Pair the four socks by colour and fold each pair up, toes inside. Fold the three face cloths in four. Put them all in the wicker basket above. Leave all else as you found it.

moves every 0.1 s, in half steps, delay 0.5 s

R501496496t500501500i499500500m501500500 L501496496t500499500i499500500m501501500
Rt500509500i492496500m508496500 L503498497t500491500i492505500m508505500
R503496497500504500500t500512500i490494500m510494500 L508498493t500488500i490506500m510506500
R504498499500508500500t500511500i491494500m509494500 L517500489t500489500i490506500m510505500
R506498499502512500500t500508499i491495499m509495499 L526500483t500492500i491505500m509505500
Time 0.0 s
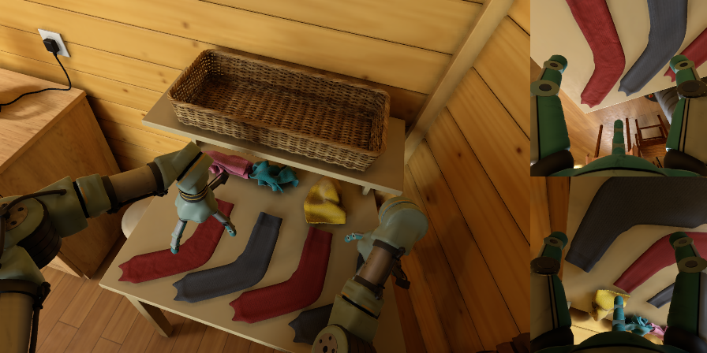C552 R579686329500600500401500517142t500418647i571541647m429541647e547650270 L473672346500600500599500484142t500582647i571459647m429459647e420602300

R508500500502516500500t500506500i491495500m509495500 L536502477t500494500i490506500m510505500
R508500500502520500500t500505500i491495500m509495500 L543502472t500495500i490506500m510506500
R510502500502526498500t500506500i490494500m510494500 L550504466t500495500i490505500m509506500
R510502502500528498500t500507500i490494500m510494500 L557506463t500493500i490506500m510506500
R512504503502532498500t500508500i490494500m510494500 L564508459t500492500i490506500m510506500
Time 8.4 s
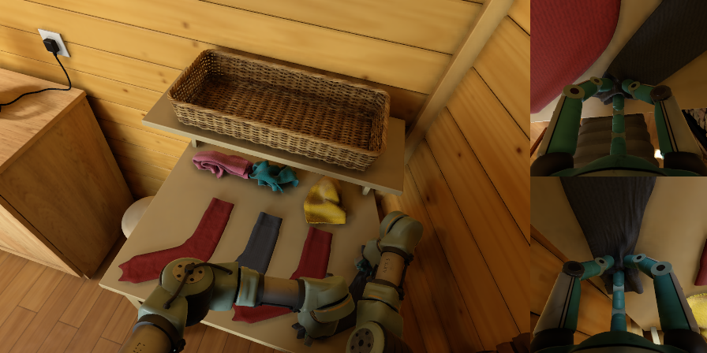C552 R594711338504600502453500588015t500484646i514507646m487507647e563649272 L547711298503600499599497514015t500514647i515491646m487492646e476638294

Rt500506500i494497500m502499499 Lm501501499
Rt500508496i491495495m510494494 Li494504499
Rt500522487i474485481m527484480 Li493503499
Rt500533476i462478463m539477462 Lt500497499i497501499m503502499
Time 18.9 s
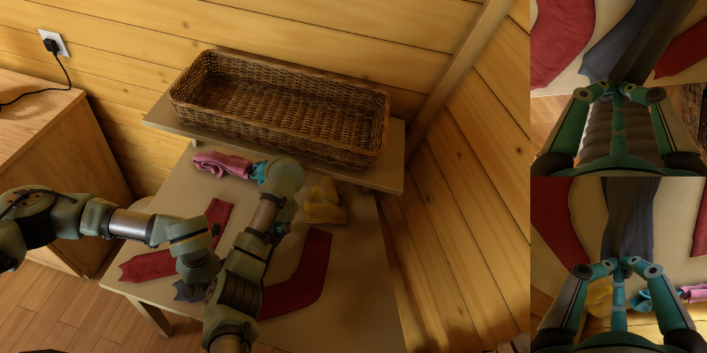C552 R524690359504600502452500588002t500491647i508505647m493505648e497646293 L477690318503600499599497515002t500508646i508495647m492495646e405624320

R488524499 L487524501
R488524499 L487526501
R488524499 L487524503
R487524501 L487526501
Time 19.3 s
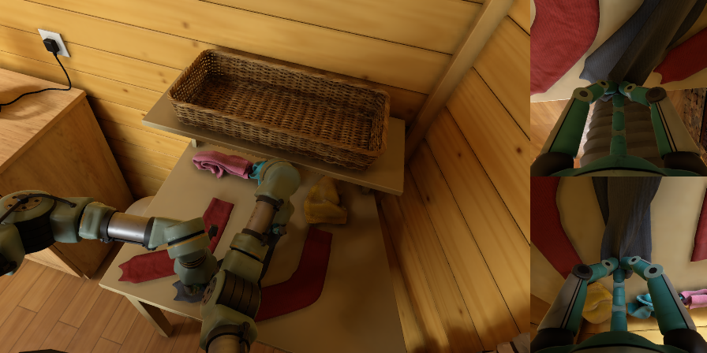C552 R522695360504600502452500588002t500491647i508505647m493505648e496646292 L475695320503600499599497515002t500508646i508495647m492495646e403627319

R488522499 L487524501
R488518499 L487522501
R488516497 L490518500
R490516498 L490516500
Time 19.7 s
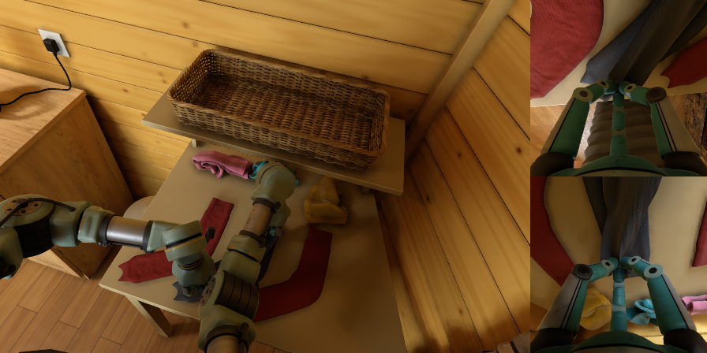C552 R520700361504600502452500588002t500491647i508505647m493505648e495646292 L473699320503600499599497515002t500508646i508495647m492495646e402629318

R490516498 L490516498
R490514498 L488516497
R490512498 L490514498
R491510496 L490512500
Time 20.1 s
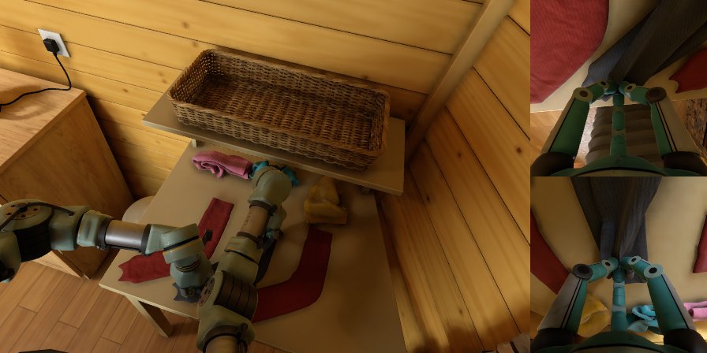C552 R518704361504600502452500588002t500491647i508505647m493505648e494646292 L471704321503600499599497515002t500508646i508495647m492495646e400632317

R493506496 L492508500
R495504497
hold
R499498496 L498500498
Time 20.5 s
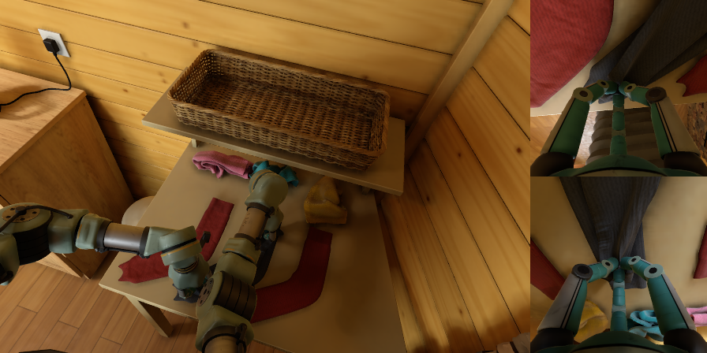C552 R516707361504600502452500588002t500491647i508505647m493505648e494646292 L469707321503600499599497515002t500508646i508495647m492495646e399633317

hold
hold
hold
hold
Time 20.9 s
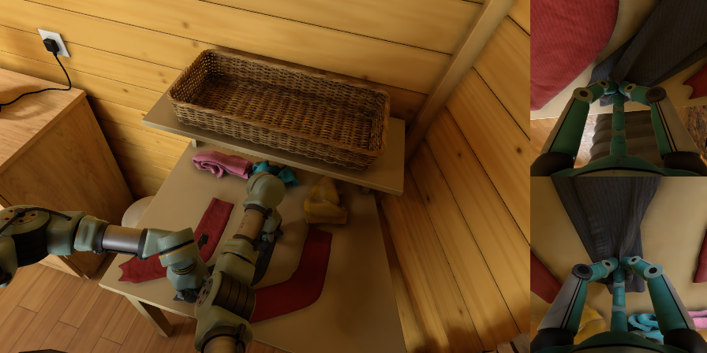C552 R515709362504600502452500588002t500491647i508505647m493505648e494646292 L468709321503600499599497515002t500508646i508495647m492495646e398634316

hold
hold
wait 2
Rt500528479i466480467m535479466 Lt500474481i468519469m532519469
Rt500504493i489494488m511493488 Lt500498494i491505490m510506490
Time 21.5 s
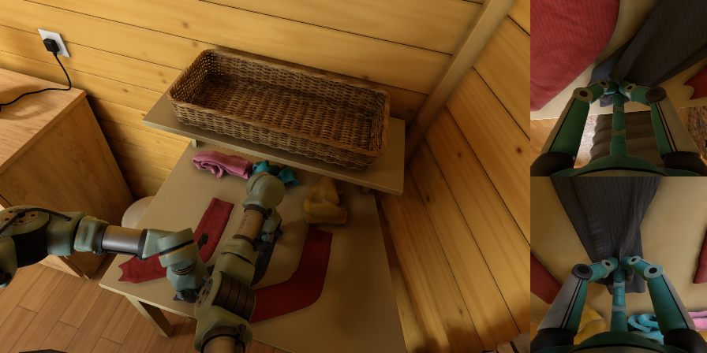C552 R515709362504600502452500588002t500491647i508505647m493505648e494647292 L468709321503600499599497515002t500508646i508495647m492495646e398635316

Rt500479499i516509498m483509498 Lt500521500i516491499m484491499
Rt500473500i523514500m476514500 Lt500527501i523486501m477486501
Rt500472502i526516502m472516502 Lt500528502i526484502m474484502
Rt500488500i514508501m485509501 Lt500512500i514491501m486492501
Rt500498500i504502500m496503500 Lt500502500i504497500m496498500
Rt500500501 Lt500500501
Rt500507499i490494498m511494498 Lt500491498i488507497m512507497
Rt500516495i479488493m521488493 Lt500481494i476514491m524513491
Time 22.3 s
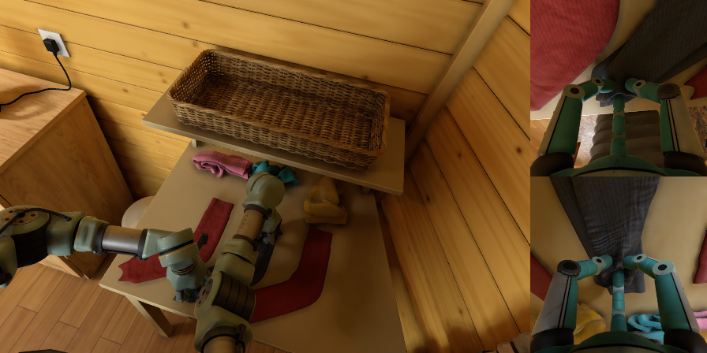C552 R515709362504600502452500588029t500475646i519511645m482510645e494647292 L468710321503600499599497515030t500526646i519490645m481489645e398635316

R501498496t500519494i477487491m523486491 Lt500478493i474515489m526515489
Rt500496502i506504503m494503503 Lt500507502i510495503m490494503
Rt500487504i516510506m483509506 L498500498i519489507
R499498496
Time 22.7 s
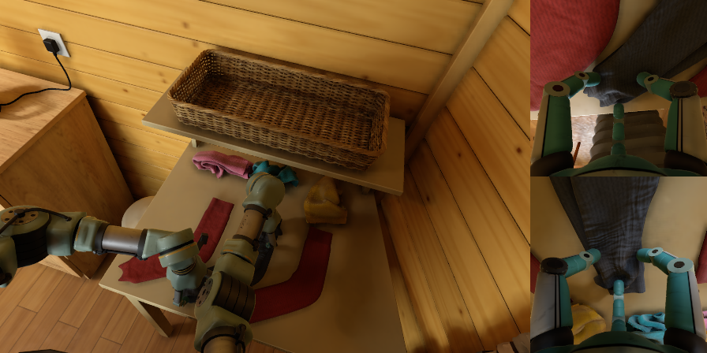C552 R515709362504600502452500588058t500463647i532518646m468519646e494647292 L468709321503600499599497515058t500537647i532481646m468482646e398635316

hold
Rm497502500
hold
Ri501500500
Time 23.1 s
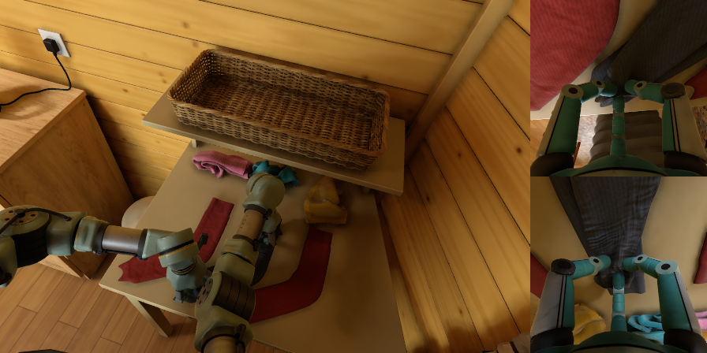C552 R515710361504600502452500588020t500477643i514508641m486508641e494647292 L468709321503600499599497515016t500521642i512493640m488493640e398635316

hold
hold
hold
hold
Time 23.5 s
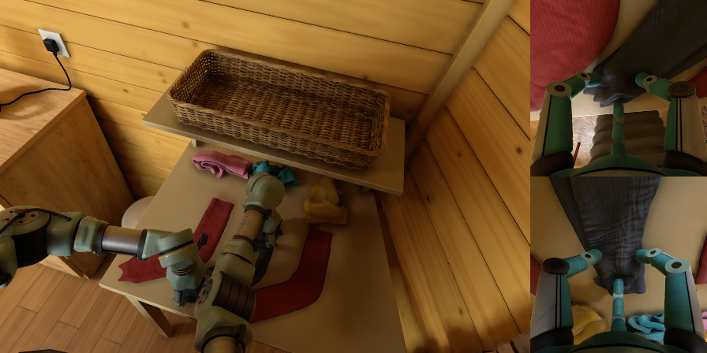C552 R515710361504600502452500588055t500465646i530518647m470517646e494647292 L468710321503600499599497515055t500535646i531482646m469482646e398635316

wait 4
R501494496 L500494498
R501490496 L502492498
R503484495 L505484497
R505476495 L507478495
R506472491 L507472495
R508466491 L507468495
R508464490e508500502 L509464496
R510462492e512498503 L510464494
R510464492 L510466494
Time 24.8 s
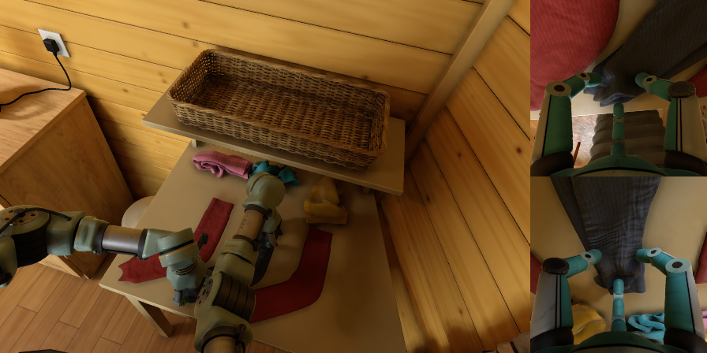C552 R515709361504600502452500588055t500464646i531518647m469517646e494647292 L468709321503600499599497515055t500535646i531482646m469482646e398634316

R508466491 L510468494
R508472491 L507474495
R506478493 L505480497
R503486495
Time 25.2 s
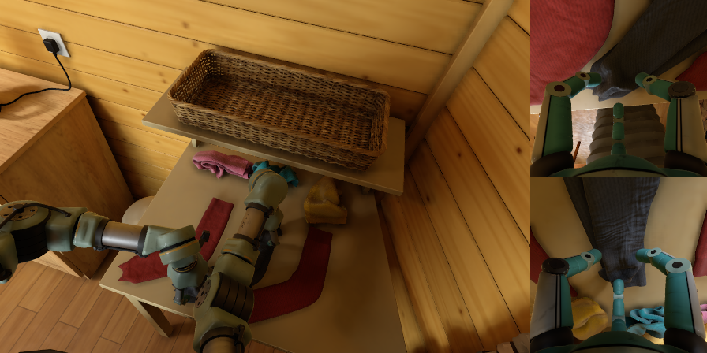C552 R516704361504600502452500588055t500464646i531518647m469518646e493647291 L469704321503600499599497515055t500535646i531482646m469482646e399632318

L502492498
hold
L500496498
hold
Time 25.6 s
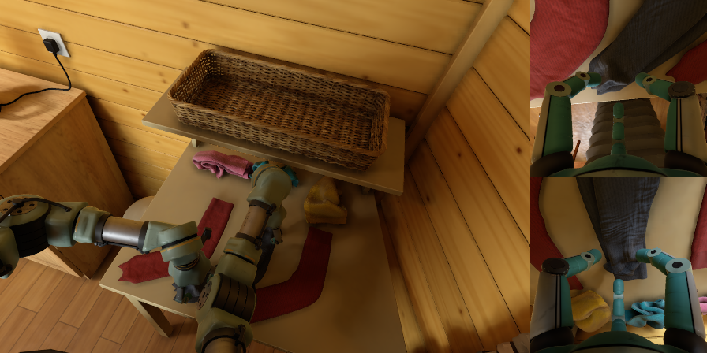C552 R518699360504600502452500588055t500464646i531518647m469518646e494647291 L471699320503600499599497515055t500535646i531482646m469482646e400629319

hold
hold
R503498497500498500500
R511498494502492498500
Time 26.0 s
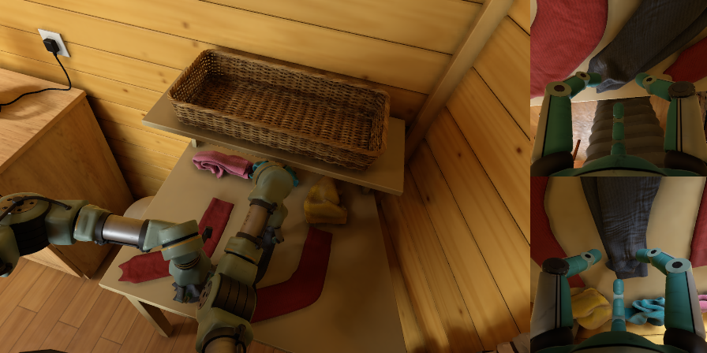C552 R518698360504600502452500588055t500464646i531518647m469518646e494647291 L471698320503600499599497515055t500535646i531482646m469482646e400628319

R524500493505486495500
R539502492508476491500e521518488
R551502491509468488500e530524484 Le499508496
R564502489510458484500e537530479
R570502487511450480500e538536474
R575500485509440475500e542542466
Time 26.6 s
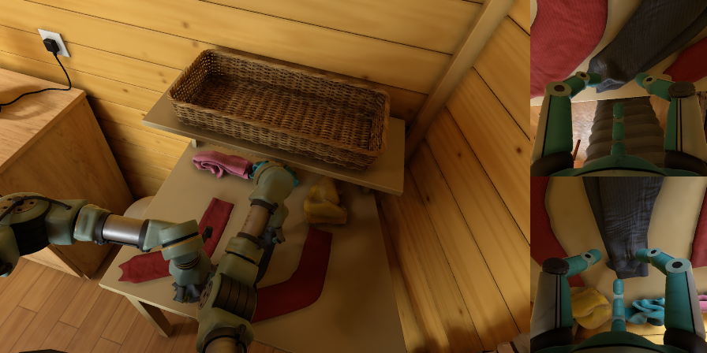C552 R519698360504600503450500587055t500464646i531518647m469518646e494647291 L471698320503600499599497515055t500535646i531482646m469482646e400628319

R578496482510432472500e546546459
R576494480508422465500e549548451
R573490477506414460500e551550443
R567484476504406454500e554550438
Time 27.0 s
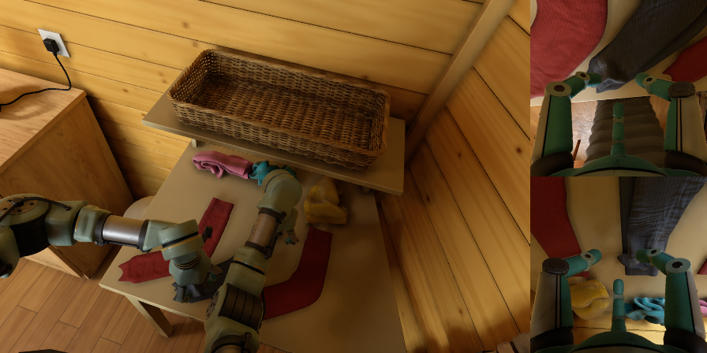C552 R528699359510599509435500576055t500464646i531518647m469518646e498652288 L471698320503600499599497515055t500535646i531482646m469482646e400629319

R559478474499400447500e560550431
R553470473495394438500e568548423
R553460471490388422500e584542414
R554450469485386409500e602532405
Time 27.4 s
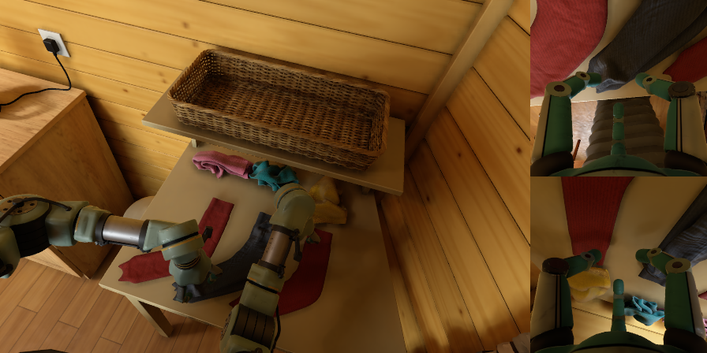C552 R541699357521596520411510545055t500464646i531518647m469518646e505660281 L471698320503600499599497515055t500535646i531482646m469482646e400629319

R546446469480388402500e615518404
R530450467476394401500e620502407
R510462465473402406500e616490410
R490478461472408412500e608480415
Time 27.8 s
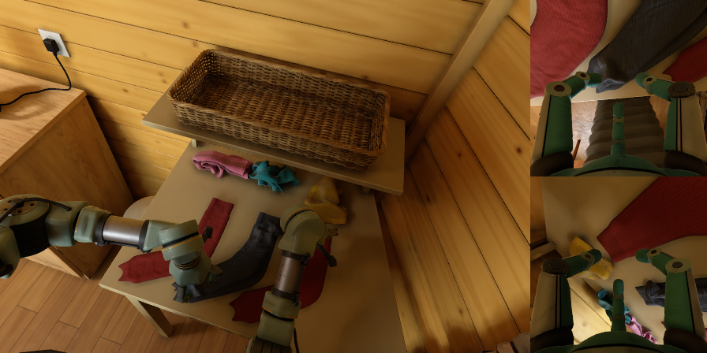C552 R552696353534587536408539491055t500464646i531518647m469518646e514668270 L471698320503600499599497515055t500535646i531482646m469482646e400629319

R473494455470414420500e599474419
R462508451469420428500e588470425
R456518446468426438500e578466433
R456522446471434447500e566466443
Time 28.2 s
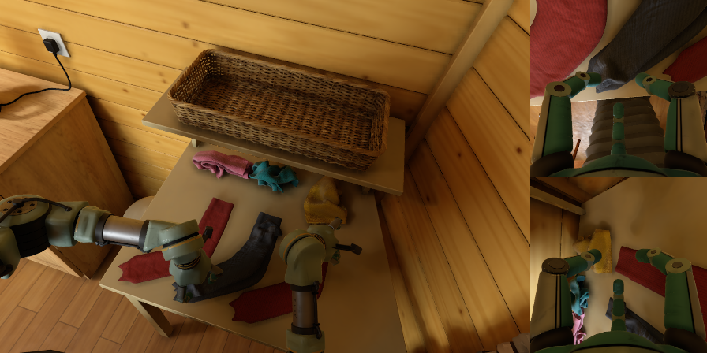C552 R560687349549569554464572441055t500464646i531518647m469518646e532673254 L472698320503600499599497515055t500535646i531482646m469482646e400629319

R460524446474444458500e556468451
R465524452479454467500e545472461
R472520459483464476500
R480512471489476483500
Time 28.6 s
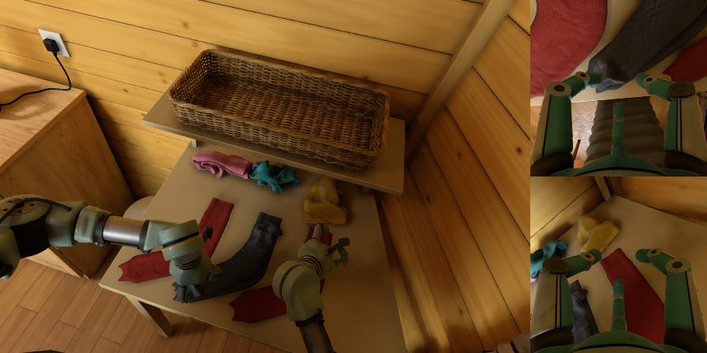C552 R556686342547556568530562427055t500464646i531518647m469518646e550669239 L472698320503600499599497515055t500535646i531482646m469482646e400629319

R487506483494486490500
hold
hold
hold
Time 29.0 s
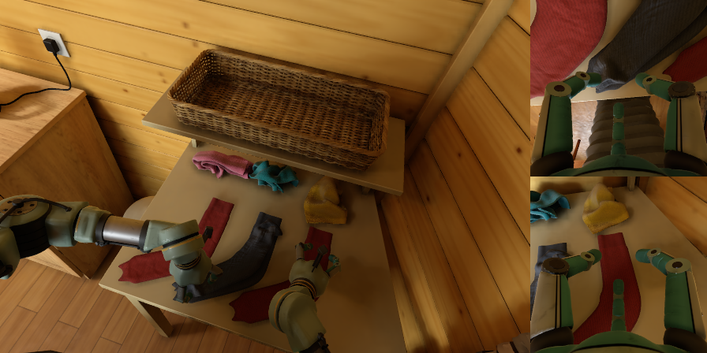C552 R549690334539556573565540435055t500464646i531518647m469518646e560664230 L472698320503600499599497515055t500535646i531482646m469482646e400629319

hold
hold
hold
R500496500
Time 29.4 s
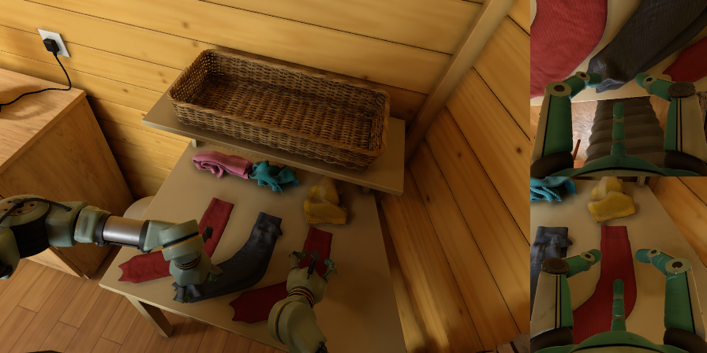C552 R548692331536557574572533440055t500464646i531518647m469518646e563662227 L472698320503600499599497515055t500535646i531482646m469482646e400629319

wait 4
R496496499
R495496505500498498500
R493492513503494495500
R491490523504488491500
R488486534507482485500e506490522
R484482544508476481500e508486528
R480480553509470475500e509484533
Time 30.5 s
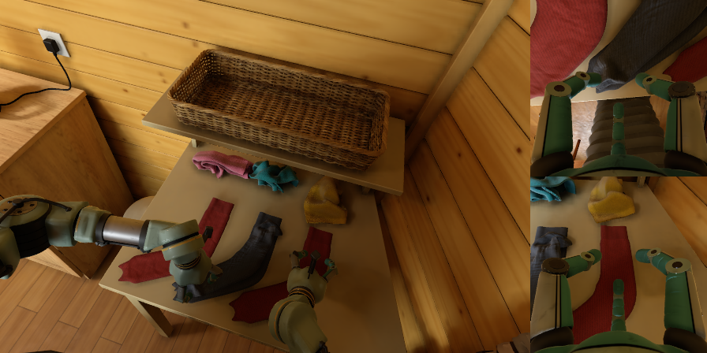C552 R548692332536557574572534440055t500464646i531518647m469518646e563662227 L472698320503600499599497515055t500535646i531482646m469482646e400629319

R475476560510466472500e508482537
R469476567511460468500e508480541
R464474570514456464500e509476545
R460474573515450460500e510472547
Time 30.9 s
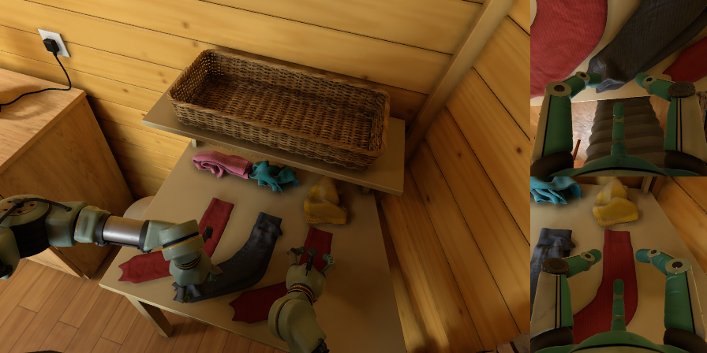C552 R547691335534554577577532444055t500464646i531518647m469518646e563662229 L472698320503600499599497515055t500535646i531482646m469482646e400629319

R454474570515446458500e512470550
R451476567514442454500e511466552
R450482563512440452500e511462552
R449486555513438450500e513456554
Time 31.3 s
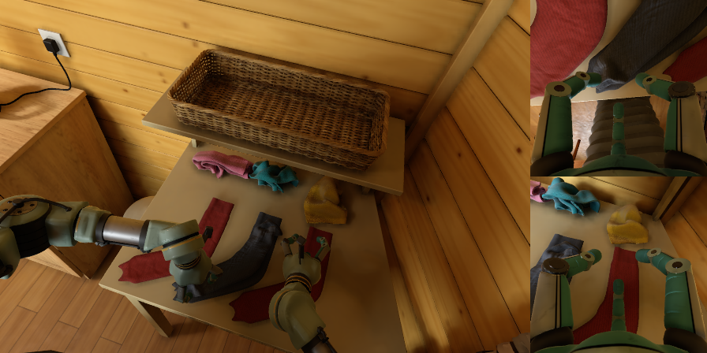C552 R543688345527545585590521461055t500464646i531518647m469518646e564659235 L472698320503600499599497515055t500535646i531482646m469482646e400629319

R453492547511436447500
R457498536510434445500
R466504525508434444500
R476510515506434444500
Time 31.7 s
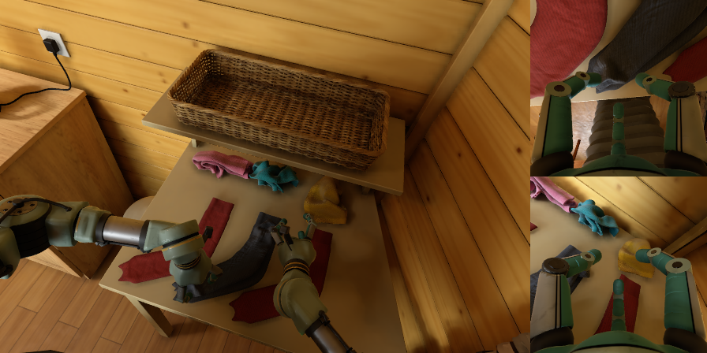C552 R536684357509533594600501490055t500464646i531518647m469518646e566654242 L472698320503600499599497515055t500535646i531482646m469482646e400629319

R487516505502434445500
R501520496500436445500
R515522487497438446500
R529524478495442448500
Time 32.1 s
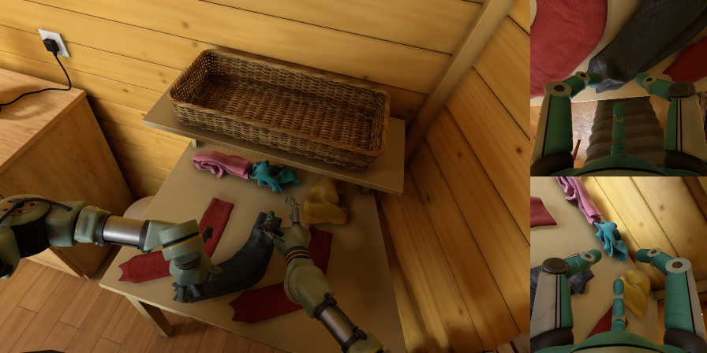C552 R527682366484527595593471524055t500464646i531518647m469518646e568647250 L472698320503600499599497515055t500535646i531482646m469482646e400629319

R541522470492444451500e509442533
R550520466490448453500
R559516462489452457500
R566512461488458459500e505450524
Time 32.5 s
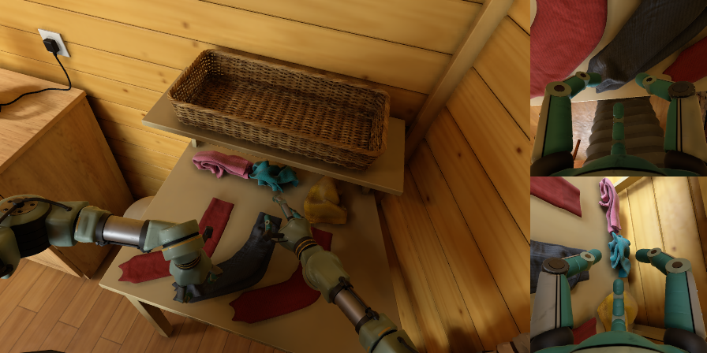C552 R524685368460534585564444553055t500464646i531518647m469518646e571638257 L472698320503600499599497515055t500535646i531482646m469482646e400629319

R569508457488462463500
R568502459487466466500
R564498461486470470500
R559496466487474475500e497472514
